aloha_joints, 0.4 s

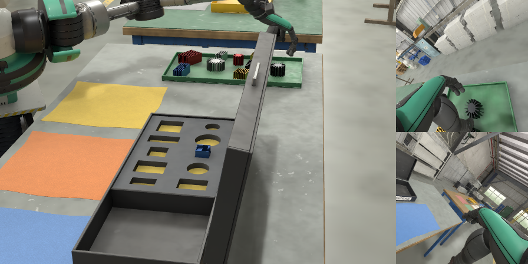R joints 20 111 42 125 87 -68 53, 498 -250 316, 43 0 -90, 90 0 43, 96, tips 15 -12 123, 21 106 124, 4 106 125, -13 107 122, -28 104 102. L joints 107 115 -78 76 60 -77 49, 242 829 74, 0 -1 -100, -3 -100 1, 59, tips 15 -10 124, 24 -84 125, 6 -84 125, -10 -40 66, -21 -39 59. Torso joints 118. Base. Camera 1809 -104 719, -82 35 -45, 39 92 -1
[1.869, 2.013, -1.353, 1.322, 1.043, -1.346, 0.853, 0.61, 0.015, -0.010, 0.124, 0.024, -0.084, 0.125, 0.006, -0.084, 0.125, -0.010, -0.040, 0.066, -0.021, -0.039, 0.059, 0.349, 1.935, 0.728, 2.187, 1.519, -1.184, 0.919, 1.00, 0.015, -0.012, 0.123, 0.021, 0.106, 0.124, 0.004, 0.106, 0.125, -0.013, 0.107, 0.122, -0.028, 0.104, 0.102, 0.118, 0.000, 0.000, 0.000]

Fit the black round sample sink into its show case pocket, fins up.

[1.864, 2.019, -1.372, 1.339, 1.033, -1.339, 0.886, 0.62, 0.015, -0.010, 0.124, 0.024, -0.083, 0.125, 0.006, -0.084, 0.125, -0.010, -0.040, 0.066, -0.021, -0.039, 0.059, 0.349, 1.935, 0.728, 2.187, 1.519, -1.184, 0.919, 1.00, 0.015, -0.012, 0.123, 0.021, 0.106, 0.124, 0.004, 0.106, 0.125, -0.013, 0.107, 0.122, -0.028, 0.104, 0.102, 0.118, 0.000, 0.000, 0.000]
